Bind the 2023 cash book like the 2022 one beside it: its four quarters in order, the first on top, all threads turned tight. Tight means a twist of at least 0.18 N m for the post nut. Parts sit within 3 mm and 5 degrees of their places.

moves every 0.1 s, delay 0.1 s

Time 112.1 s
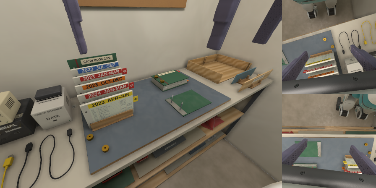C537 R553516315500600500406500466128e601478265 L461515295500600500406500465128e427471232 E480537

hold
R500497500 L500497500
R500490500e500491500 L500490500e500491500
R500482500e500482500 L500483500e500482500
R500477500e499478500 L500477500e500478500
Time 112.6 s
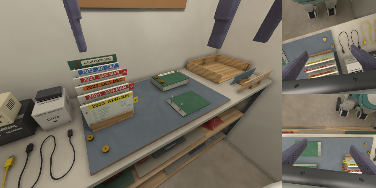C537 R553515315500600500406500466128e601479265 L461515295500600500406500465128e427472232 E480537

R500476500e499478500 L500476500e501479501
R500478500e499479500 L500478500e500479500
R500484500e502481500 L500484500e499480499
R500492500e503487500 L500491500e498485499
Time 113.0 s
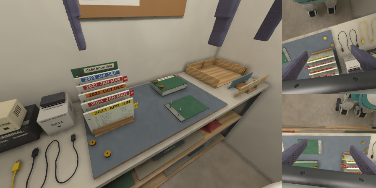C537 R553514315500600500406500466128e600478265 L461514295500600500406500465128e428472232 E480537

R500498500
hold
hold
hold
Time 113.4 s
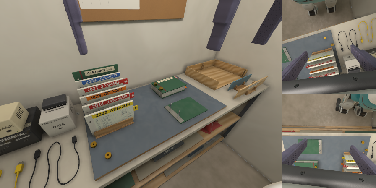C537 R553516315500600500406500466128e601478265 L461516295500600500406500465128e427471232 E480537

hold
B500500498
B500500492
B500500484
B500500477
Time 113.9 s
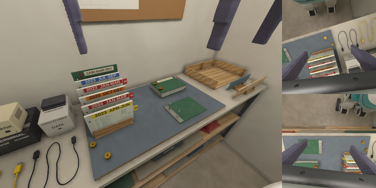C537 R553516315500600500406500466128e601478265 L461515295500600500406500465128e427471232 E480537

L501500500 B500500470
B500500463
B500500456
R501500499 B500500450
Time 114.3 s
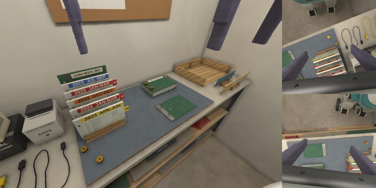C537 R553516315500600500406500466128e601478265 L461515295500600500406500465128e427471232 E480537

B500500445
L501500500 B500500440
B500500435
B500500431
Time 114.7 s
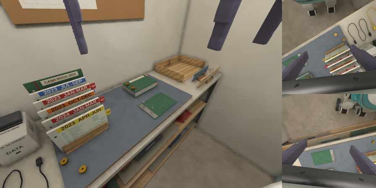C537 R554516315500600500406500466128e602478265 L461515295500600500406500465128e427471232 E480537

R501500500 B500500427
B500500424
B500500422
B500500420
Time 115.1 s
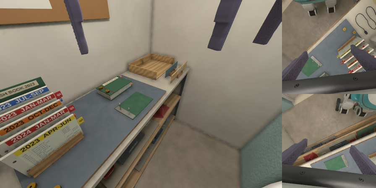C537 R554516315500600500406500466128e602478265 L461515295500600500406500465128e427471232 E480537

B500500419
B500500418
B500500418
B500500420
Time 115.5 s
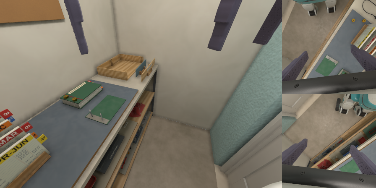C537 R554516315500600500406500466128e602478265 L461515295500600500406500465128e427471232 E480537

L500500500 B500500422
B500500424
B500500426
B500500430
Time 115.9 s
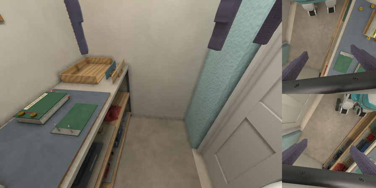C537 R554516315500600500406500466128e602478265 L461516295500600500406500465128e427471232 E480537

B500500434
B500500439
B500500444
B500500450
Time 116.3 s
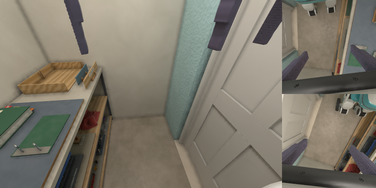C537 R554516315500600500406500466128e602478265 L461515295500600500406500465128e427471232 E480537

R499500500 B500500456
L499500500 B500500463
B500500469
B500500476
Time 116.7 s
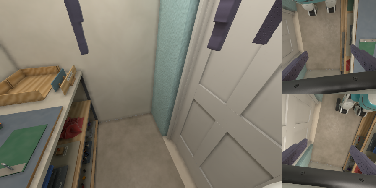C537 R553516315500600500406500466128e601478265 L461515295500600500406500465128e427471232 E480537

B500500483
R499500501 L499500499 B500500491
B502500497
B508500500
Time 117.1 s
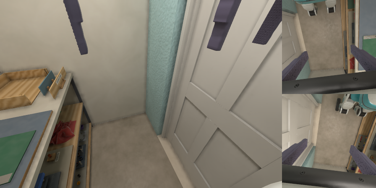C537 R553516315500600500406500466128e601478265 L461516295500600500406500465128e427471232 E480537

L500500501 B518500500
B530500500
B540500499
B549500499
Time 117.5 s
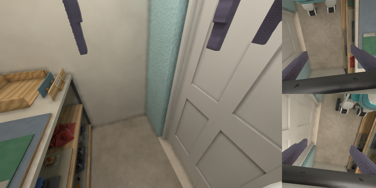C537 R553516315500600501406500466128e601478265 L461515295500600500406500465128e427471233 E480537

B555500499
B560500500
B563500500
B565500499
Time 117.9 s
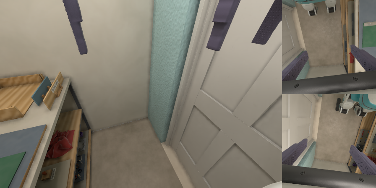C537 R553516315500600500406500466128e601478265 L461515295500600500406500465128e427471232 E480537

B564500499
B562500499
B557500499
B551500499
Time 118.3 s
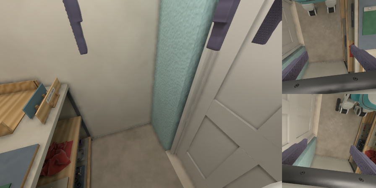C537 R553516315500600500406500466128e601478265 L461516295500600500406500465128e427471232 E480537

B544500500
B535500500
B524500500
B513500500
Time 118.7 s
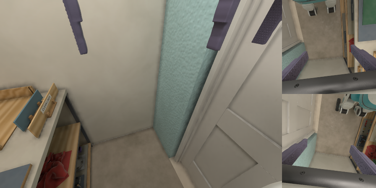C537 R553516315500600500406500466128e601478264 L461516295500600500406500465128e427471232 E480537

hold
B500500503
B500500509
B500500515
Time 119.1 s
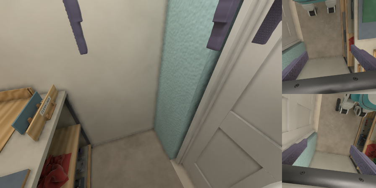C537 R553516315500600500406500466128e601478265 L461515295500600500406500465128e427471232 E480537

R499500501 B500500521
B500500526
B501500531
L499500500 B501500535
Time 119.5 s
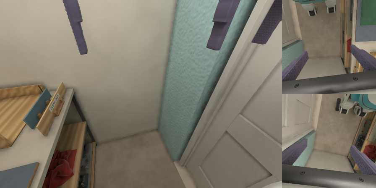C537 R553516315500600500406500466128e601478265 L461515295500600500406500465128e427471232 E480537

R499500501 B500500540
B500500545
B500500550
B500500554
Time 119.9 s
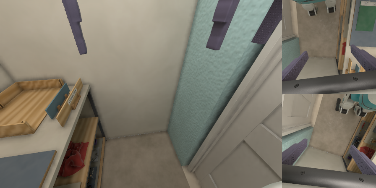C537 R553516315500600500406500466128e601478265 L461515295500600500406500465128e427471232 E480537

B500500558
B500500562
B500500566
R499500500 B500500569
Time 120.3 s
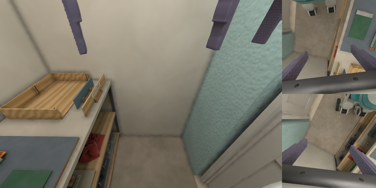C537 R553516315500600500406500466128e601478265 L461515295500600500406500465128e427471232 E480537

B500500571
B500500574
L499500499 B500500577
B500500579
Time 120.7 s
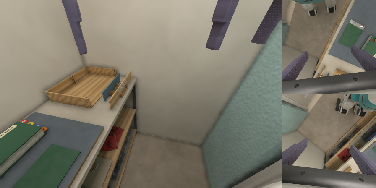C537 R553516315500600500406500466128e601478265 L461515295500600500406500465128e427471232 E480537

B500500580
B500500582
B500500583
B500500583
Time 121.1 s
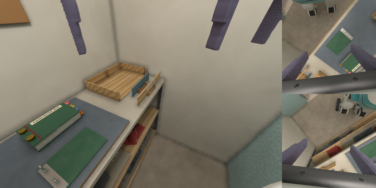C537 R553516315500600500406500466128e601478265 L460516295500600500406500465128e427471232 E480537

B500500583
B500500584
B500500584
B500500583
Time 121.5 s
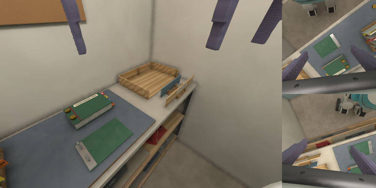C537 R553516315500600500406500466128e601478265 L461515295500600500406500465128e427471232 E480537

B500500581
B500500580
B500500578
B500500576
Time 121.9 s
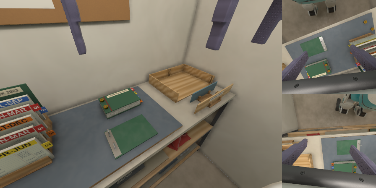C537 R553516315500600500406500466128e601477265 L461515295500600500406500465128e427471232 E480537

B500500573
B500500571
B500500568
B500500565
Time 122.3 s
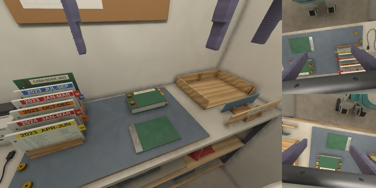C537 R553516315500600500406500466128e601477265 L461515295500600500406500465128e427471232 E480537

L501500500 B500500561
B500500557
B500500552
B500500548
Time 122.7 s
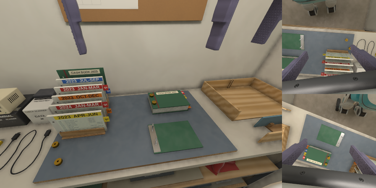C537 R553516315500600500406500466128e601478265 L461516295500600500406500465128e427471232 E480537

B500500544
R501500500 B500500540
B500500534
B500500529
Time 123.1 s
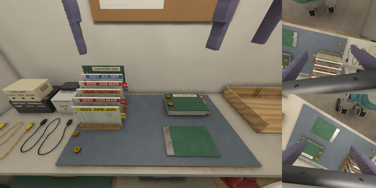C537 R553516315500600500406500466128e601478265 L461516295500600500406500465128e427471232 E480537

B500500524
B500500519
L501500501 B500500513
R501500499 B500500508
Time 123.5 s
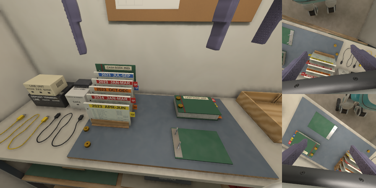C537 R553516315500600500406500466128e601478265 L461515295500600500406500465128e427471232 E480537

hold
hold
hold
hold
E498502
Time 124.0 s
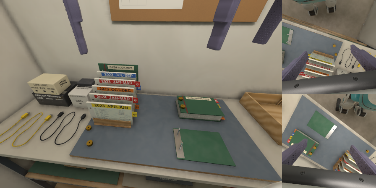C537 R553516315500600500406500466128e601478265 L461515295500600500406500465128e427471232 E480537

E485511
E468523
E460528
E469521
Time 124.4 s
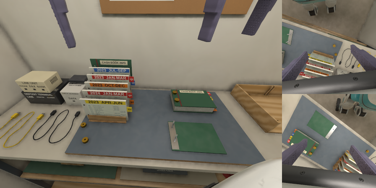C540 R546515319500600500409500458128e598477273 L456514292500600500409500458128e427470227 E475540

hold
hold
hold
hold
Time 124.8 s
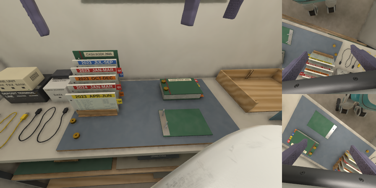C543 R539514323500600500413500451128e594476282 L451513289500600500413500451128e428469221 E470543

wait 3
R501500500500501500500
R504500501500503501500
R509501503501506501500
R513502504501509502500
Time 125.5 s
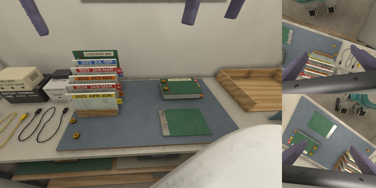C543 R540514323499600500411499454128e595476281 L451513289500600500413500451128e428469221 E470543

R517503505500512503500
R521504506500515503500e515508492
R524505506500517503500e517509490
R527508506500519504500e521513490
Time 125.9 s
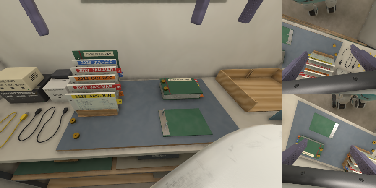C543 R548515326495600502404496473128e601479279 L451513289500600500413500451128e428469221 E470543

R529511506499521505500e523517490
R529515506498523506500
R529519506497524507500
R528522505495525507500
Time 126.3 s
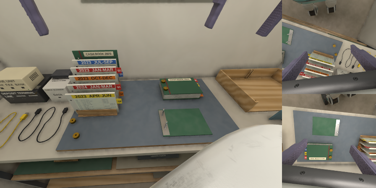C543 R561521328486599502401486506128e611487275 L451513289500600500413500451128e428469221 E470543

R525526504494525507500
R520530504493524507500e522531497
R515534504491523507500e520534502
R509536503490522506500e517536505
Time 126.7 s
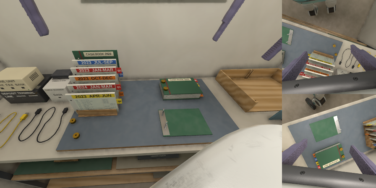C543 R571534330475597500413477544128e622500273 L451514289500600500413500451128e428469221 E470543

R502538503489521505500e513536508
R494538503488520505500e510536512
R487538502488518504500e507537516
R481536501488516502500e503534519
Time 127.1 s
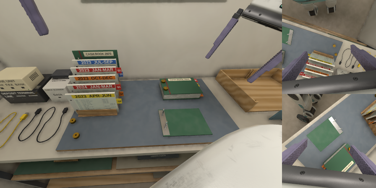C543 R571551331465593493434480573128e628517276 L451513289500600500413500451128e428469221 E470543

R476533501488514500500e499530522
R471530500489512499500e495528526
R468527498490511497500e493526527
R467524497492510496500e490518527
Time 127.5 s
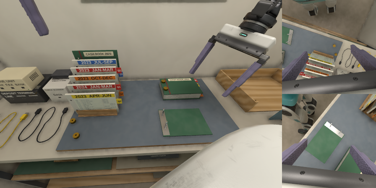C543 R559565332462591484451495587128e628530286 L451513289500600500413500451128e428469221 E470543

R467520496494509494500e488512527
R468517495495508493500
R470514495496507492500e483505527
R473512495498507492500e483499524 Le499498499
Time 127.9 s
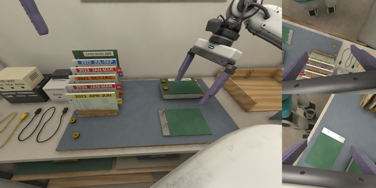C543 R545574330469593480463507593128e622537298 L451513289500600500413500451128e428469221 E470543

R476510495500508491500e483494520
R478508496502508490500e483490520 Le499500500
R482507496503507491500e484487516
R487506497504507492500e486488513
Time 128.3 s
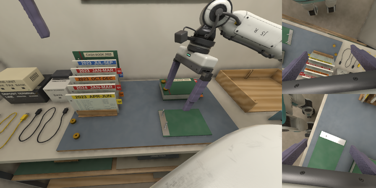C543 R534579328481597484475511596128e614535309 L451514289500600500413500451128e428468221 E470543

R491504498504507492500e485486512
R493504499504507492500e487485510
R495503501505506493500e489488508
R497502501505505494500e492487505
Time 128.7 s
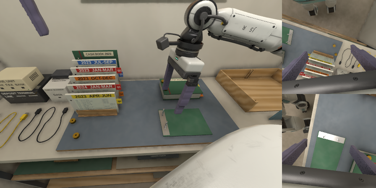C543 R530580327492599492487507599128e608528314 L451513289500600500413500451128e428469221 E470543

R499501501504505495500
R499501501504504496500
R500501501503503497500e495493502
R500500501502502498500
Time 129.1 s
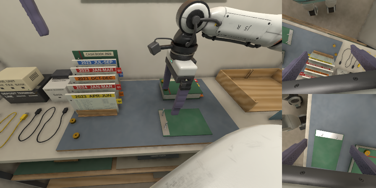C543 R530581328499600499494501600128e604524317 L451513289500600500413500451128e428469221 E470543

R500500500
R500500500500501500500
R500500500
hold
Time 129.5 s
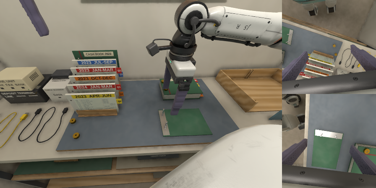C543 R530581328500600500496500600128e603523317 L451513289500600500413500451128e428469221 E470543

hold
R500510500500499500490
R500520500500500500480
R500529500
R500534500500500500476e503507500
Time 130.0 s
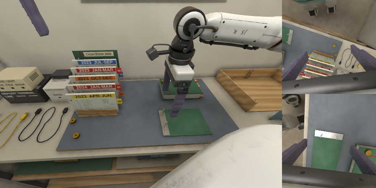C543 R530585328500600500496500600128e604524317 L451513289500600500413500451128e428469221 E470543

R500529500
R500520500
R500511500
hold
